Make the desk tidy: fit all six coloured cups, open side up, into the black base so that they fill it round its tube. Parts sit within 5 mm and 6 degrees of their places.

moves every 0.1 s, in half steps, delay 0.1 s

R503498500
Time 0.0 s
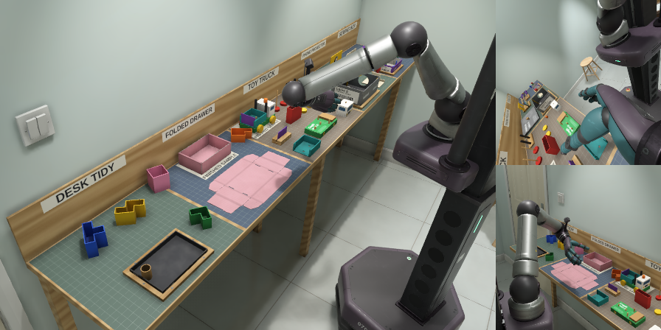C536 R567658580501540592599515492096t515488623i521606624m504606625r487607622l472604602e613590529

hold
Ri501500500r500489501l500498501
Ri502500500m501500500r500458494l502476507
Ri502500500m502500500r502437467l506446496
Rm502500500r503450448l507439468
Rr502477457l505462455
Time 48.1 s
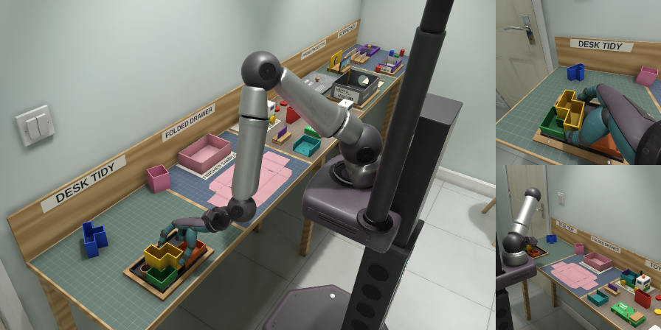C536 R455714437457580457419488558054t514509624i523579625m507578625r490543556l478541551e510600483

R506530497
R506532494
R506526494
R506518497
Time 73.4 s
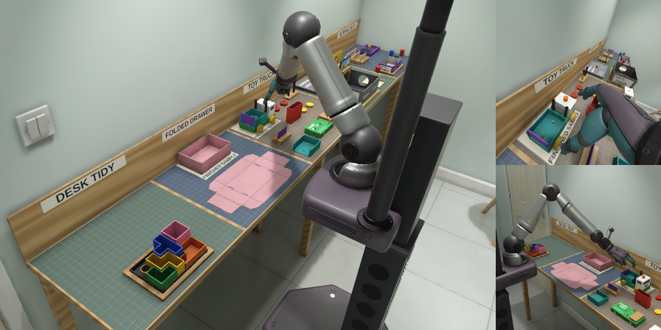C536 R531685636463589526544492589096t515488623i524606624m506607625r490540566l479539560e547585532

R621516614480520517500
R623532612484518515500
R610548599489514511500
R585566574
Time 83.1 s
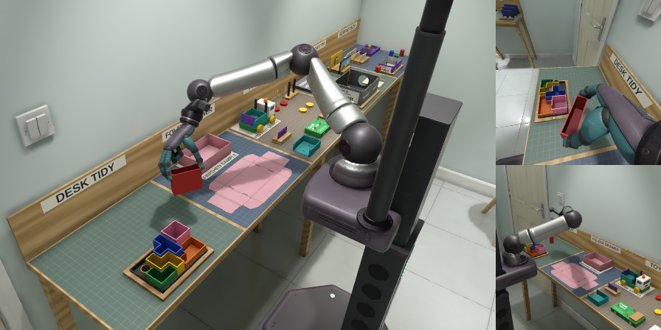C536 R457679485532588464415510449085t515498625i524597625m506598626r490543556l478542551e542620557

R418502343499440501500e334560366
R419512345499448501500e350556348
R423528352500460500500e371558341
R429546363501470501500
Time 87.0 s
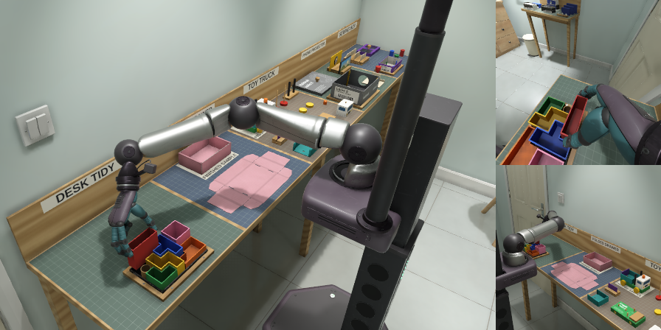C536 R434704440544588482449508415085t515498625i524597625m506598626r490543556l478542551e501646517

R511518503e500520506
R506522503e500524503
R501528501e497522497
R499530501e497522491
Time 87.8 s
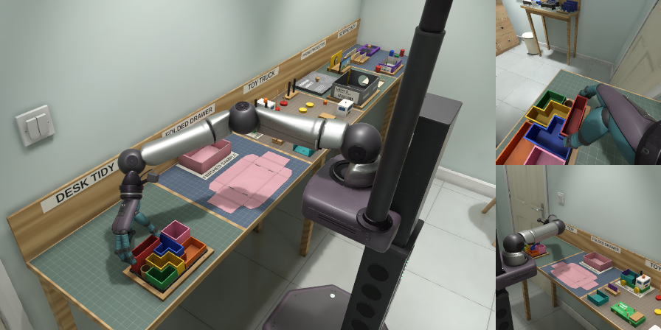C536 R435712441544588482448508415085t515498625i524597625m506598626r490543556l478542551e501651517

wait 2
R503498500t500505501i500496501m500498500
R503496500t499500500i499500500m500500501
Rt500498500i500502500m500502500
R503492500t500496500i500504500m500504500
R503478500t500493499i500508499m500507500r500499502l500499501
R504460501t500493499m500506500r500496503l501498505
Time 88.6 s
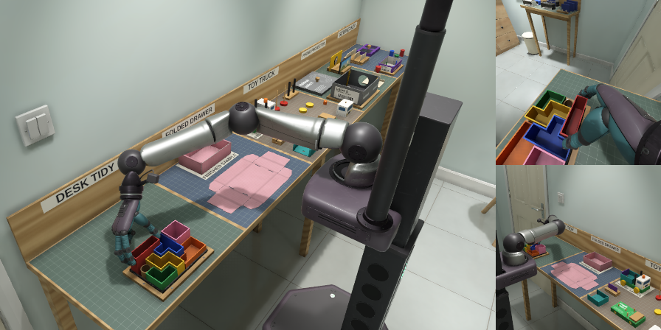C536 R435712441544588482448508415093t515493625i524601625m506601626r490543556l478542551e501650517

R507434502i500503499r500499505l500499503
R514410503m500501499r500499504l501499505
R538396511r500501505l501499504e522442540
R565396521
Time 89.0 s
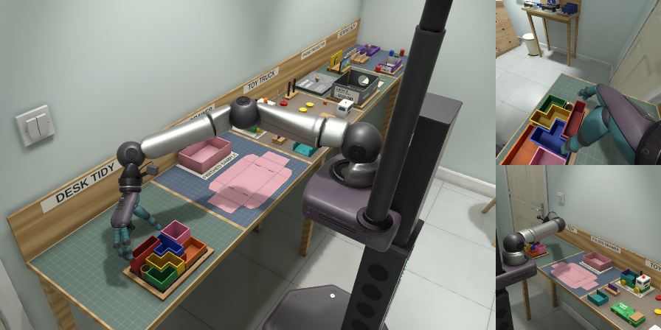C536 R436702441544588482448508415096t515488623i524606624m506606625r490541561l478540556e502643520

R582414527r500500503l500499502
R583436525
R566460519499500499500r500500502l500500501
R546476513r500500501
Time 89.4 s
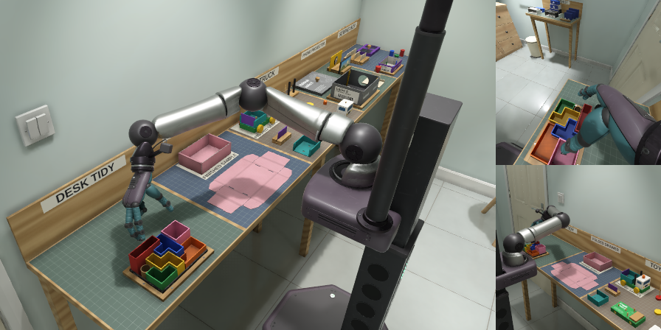C536 R446689445544588482448508415096t515488623i524606624m506606625r490541565l479539559e508635529

R527486508
hold
hold
R504498501
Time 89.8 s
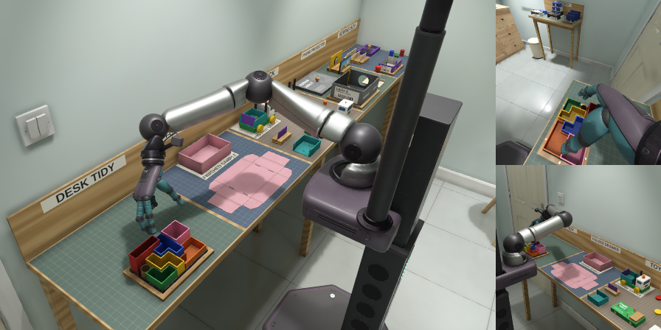C536 R452686446544588481448508415096t515488623i524606624m506606625r490541566l479539559e511632534

hold
hold
hold
hold
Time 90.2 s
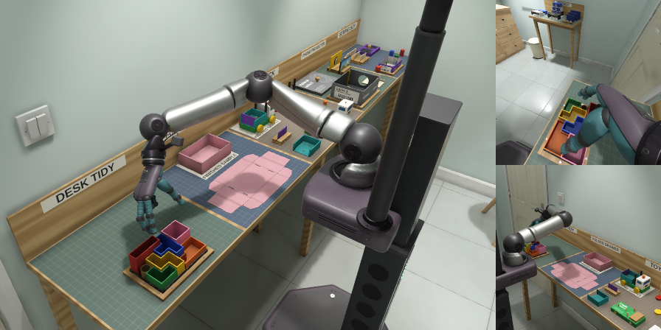C536 R452686446544588481448508415096t515488623i524606624m506606625r490541566l479539559e511632534

hold
hold
hold
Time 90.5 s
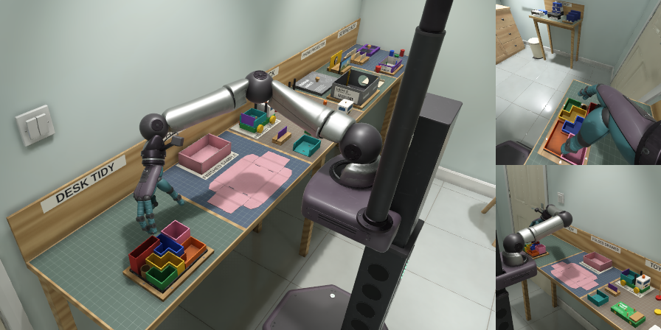C536 R452686446544588481448508415096t515488623i524606624m506606625r490541566l479539559e511632534

hold
hold
hold
hold
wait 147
done
